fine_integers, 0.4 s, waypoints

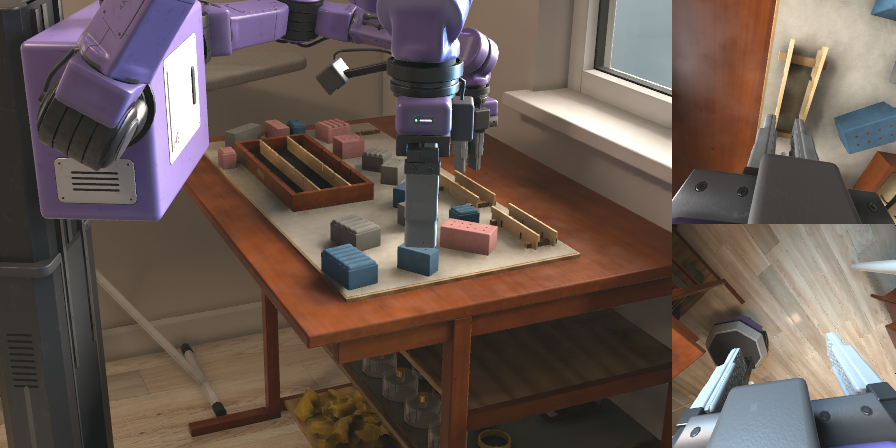R 477 -489 319, 0 0 -100, 0 -100 0, 94. L 562 415 69, 0 -1 -100, -87 -49 0, 20. Base. Camera 476 -1411 679, -8 92 -37, 100 9 -1
47688,-48876,31878,31387,29,-29,9400,56190,41461,6896,27044,-15904,58,1988,0,0,0

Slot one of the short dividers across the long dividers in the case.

47661,-48858,31872,31390,35,-38,9400,57364,41364,3331,26940,-16189,21,1988,-2,0,1
